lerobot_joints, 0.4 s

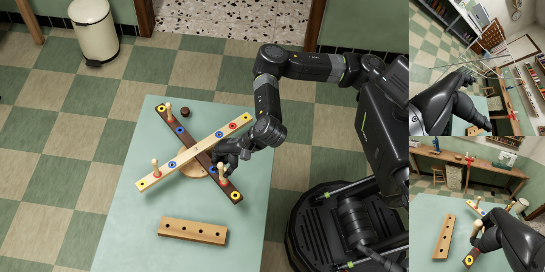R joints 110 10 -82 87 60 -99 119, 573 30 235, 22 30 -93, 77 -64 -3, 3, tips 15 33 124, 16 58 125, 7 45 63, -10 41 57, -22 41 51. L joints -1 61 79 142 77 -92 129, 329 421 377, 88 -47 -6, -42 -84 34, 96, tips 15 12 123, 21 -106 124, 4 -106 125, -13 -107 122, -28 -104 102. Torso joints 206. Base. Camera 686 693 1464, -6 -54 -84, -99 16 -4
{"right_j1.pos": 109.8, "right_j2.pos": 10.4, "right_j3.pos": -81.5, "right_j4.pos": 87.5, "right_j5.pos": 60.4, "right_j6.pos": -99.5, "right_j7.pos": 118.9, "right_grip.pos": 3, "right_thumb_x.pos": 15.1, "right_thumb_y.pos": 33.4, "right_thumb_z.pos": 124.2, "right_index_x.pos": 15.8, "right_index_y.pos": 58.1, "right_index_z.pos": 125.3, "right_middle_x.pos": 6.9, "right_middle_y.pos": 44.5, "right_middle_z.pos": 63.0, "right_ring_x.pos": -9.7, "right_ring_y.pos": 40.8, "right_ring_z.pos": 56.8, "right_little_x.pos": -21.6, "right_little_y.pos": 40.8, "right_little_z.pos": 51.3, "left_j1.pos": -1.1, "left_j2.pos": 60.6, "left_j3.pos": 79.2, "left_j4.pos": 142.5, "left_j5.pos": 76.6, "left_j6.pos": -91.9, "left_j7.pos": 129.4, "left_grip.pos": 100, "left_thumb_x.pos": 15.0, "left_thumb_y.pos": 12.0, "left_thumb_z.pos": 123.1, "left_index_x.pos": 21.1, "left_index_y.pos": -105.6, "left_index_z.pos": 124.2, "left_middle_x.pos": 4.0, "left_middle_y.pos": -106.2, "left_middle_z.pos": 125.3, "left_ring_x.pos": -12.6, "left_ring_y.pos": -106.9, "left_ring_z.pos": 121.5, "left_little_x.pos": -28.2, "left_little_y.pos": -104.4, "left_little_z.pos": 102.2, "t1.pos": 205.6, "forward.pos": 0.0, "left.pos": 0.0, "turn_left.pos": 0.0}

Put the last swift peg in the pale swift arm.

{"right_j1.pos": 109.9, "right_j2.pos": 28.4, "right_j3.pos": -78.2, "right_j4.pos": 102.8, "right_j5.pos": 66.1, "right_j6.pos": -97.7, "right_j7.pos": 109.8, "right_grip.pos": 0, "right_thumb_x.pos": 16.0, "right_thumb_y.pos": 45.0, "right_thumb_z.pos": 120.5, "right_index_x.pos": 17.8, "right_index_y.pos": 46.3, "right_index_z.pos": 121.3, "right_middle_x.pos": 6.8, "right_middle_y.pos": 45.5, "right_middle_z.pos": 62.3, "right_ring_x.pos": -10.2, "right_ring_y.pos": 42.6, "right_ring_z.pos": 55.7, "right_little_x.pos": -21.6, "right_little_y.pos": 41.5, "right_little_z.pos": 51.0, "left_j1.pos": -1.1, "left_j2.pos": 60.6, "left_j3.pos": 79.2, "left_j4.pos": 142.4, "left_j5.pos": 76.6, "left_j6.pos": -91.9, "left_j7.pos": 129.3, "left_grip.pos": 100, "left_thumb_x.pos": 15.0, "left_thumb_y.pos": 11.9, "left_thumb_z.pos": 123.1, "left_index_x.pos": 21.1, "left_index_y.pos": -105.6, "left_index_z.pos": 124.2, "left_middle_x.pos": 4.0, "left_middle_y.pos": -106.2, "left_middle_z.pos": 125.3, "left_ring_x.pos": -12.6, "left_ring_y.pos": -106.9, "left_ring_z.pos": 121.5, "left_little_x.pos": -28.2, "left_little_y.pos": -104.3, "left_little_z.pos": 102.2, "t1.pos": 205.5, "forward.pos": 0.0, "left.pos": 0.0, "turn_left.pos": 0.0}
